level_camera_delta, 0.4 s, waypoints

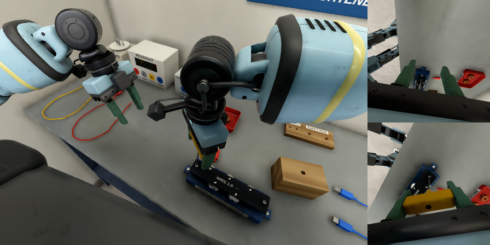R 36 338 206, 0 100 -2, -32 2 95, 75. L -143 326 314, 28 94 -18, 51 1 86, 54. Base. Camera 484, 0 76 65, 100 0 0

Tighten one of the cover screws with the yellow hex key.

R500503500500612500489 L500500500500500500500 B500500500
